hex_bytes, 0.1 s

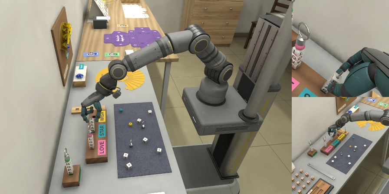R -177 574 601, 4 97 -24, -98 0 -18, 11, tips 13 24 104, 13 57 105, 6 38 53. Camera 665, 3 60 80, 100 -5 0

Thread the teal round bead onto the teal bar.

7817EA7C0800800800B908008008008008008007FA7FA812
